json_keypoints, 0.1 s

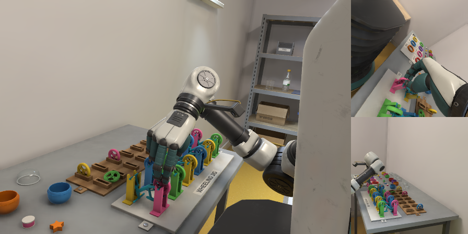R 343 -147 93, 12 14 -98, -12 99 12, 2, tips 15 39 124, 23 56 125, 7 56 125, -10 43 56, -22 42 51. Base. Camera 87 286 359, 48 -84 -26, -85 -51 10
{"arm": {"points": [328.8, -162.9, 211.2, 344.7, -157.2, 91.9, 342.2, -136.0, 94.5], "thumb": [14.9, 39.2, 123.9], "index": [23.0, 55.8, 125.0], "middle": [7.4, 55.7, 125.3], "ring": [-9.8, 43.0, 55.6], "little": [-21.7, 41.5, 51.1]}, "base": [0.0, 0.0, 0.000]}

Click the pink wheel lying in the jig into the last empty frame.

{"arm": {"points": [328.5, -163.4, 198.6, 344.4, -156.9, 79.4, 342.1, -137.2, 81.9], "thumb": [16.9, 58.7, 116.2], "index": [21.0, 44.7, 120.8], "middle": [5.9, 44.9, 120.0], "ring": [-10.0, 42.5, 55.9], "little": [-21.0, 40.6, 51.9]}, "base": [-0.1, 0.1, 0.000]}
